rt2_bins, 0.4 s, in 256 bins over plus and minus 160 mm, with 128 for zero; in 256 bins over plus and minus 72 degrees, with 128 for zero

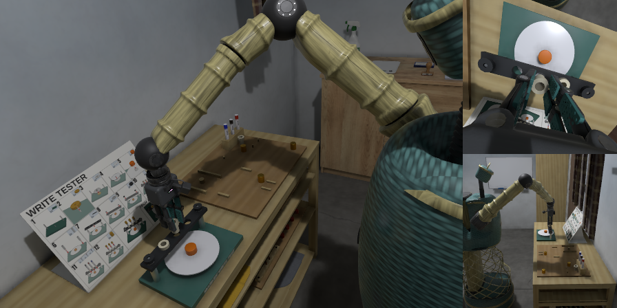R 696 136 157, 0 0 -100, -1 100 0, 27. Base. Camera 105 595 794, 51 -68 -53, -84 -52 -13

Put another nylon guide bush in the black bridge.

0 128 128 120 128 128 128 255 128 128 128
